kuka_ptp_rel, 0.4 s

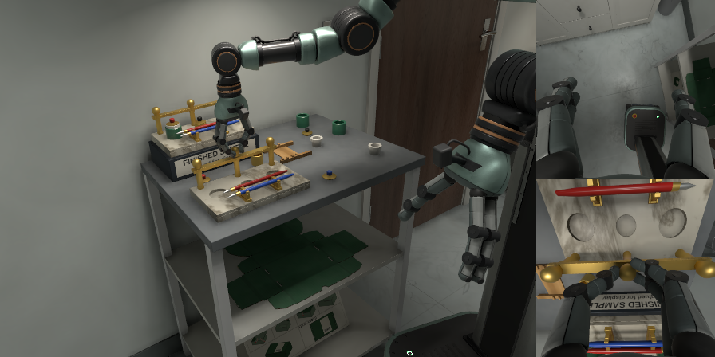R joints 36 12 52 10 -89 -23, 591 -355 103, -1 -1 -100, 96 27 -1, 13, tips 0 -15 145, 12 15 146, -12 16 147. L joints -13 1 125 1 -87 91, 431 241 171, 42 0 -91, 0 -100 0, 126, tips 0 75 145, 12 -74 147, -12 -74 147. Torso joints 912. Base. Camera 782 636 534, -24 -85 -46, -95 30 -6

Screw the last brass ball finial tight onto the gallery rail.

R: PTP_REL {A1 -0.07, A2 -0.02, A3 0.15, A4 0.41, A5 -0.33, A6 47.36}
R: GRIP(0.3)
L: PTP_REL {A1 -0.10, A2 0.07, A3 0.11, A4 0.06, A5 0.02, A6 0.04}
